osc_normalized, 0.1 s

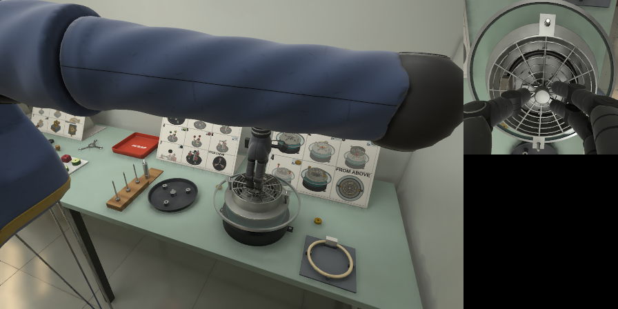R 537 -521 184, 0 0 -100, -100 -1 0, 28, tips 0 -26 177, 15 25 178, -15 25 178. Base. Camera -155 -699 725, 79 31 -53, 37 -93 0

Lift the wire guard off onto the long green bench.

[0.000, 0.000, 0.000, 0.006, 0.004, -0.001, 0.77, 0.000, 0.008, 0.000, 0.000, -0.008, 0.000, 0.000, -0.006, 0.000, 0.000, 0.000, 0.000]
